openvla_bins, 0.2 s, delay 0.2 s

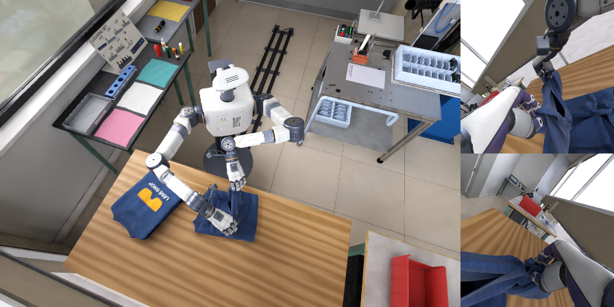R 3 340 1101, 30 60 74, 81 25 -53, 2, tips 16 42 122, 21 59 125, 4 59 125, -13 55 122, -27 57 110. L 19 167 1173, 9 74 67, -23 -64 74, 0, tips 16 -44 121, 22 -59 125, 4 -58 124, -13 -55 122, -28 -57 109. Base. Camera 1333, -1 -48 -88

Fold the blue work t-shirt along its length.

113 133 142 128 128 128 0 128 128 128 128 128 128 128 128 128 128 128 128 128 128 128 111 133 144 128 129 130 0 128 128 128 128 128 128 128 128 128 128 128 128 128 128 128 128 128 128
